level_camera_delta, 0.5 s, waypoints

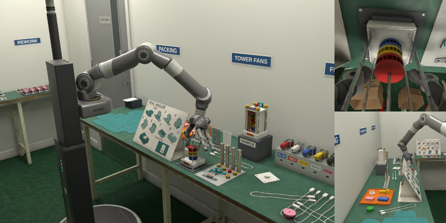R 114 759 1731, -24 95 -20, 64 0 -77, 58, tips 0 -42 176, 30 123 158, 0 40 178, -30 125 157. Base. Camera 881, -1 31 95, 100 4 0

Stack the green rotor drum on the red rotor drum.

R500444500501506499504t500498500i500502499m500502500r500501499 B500500500
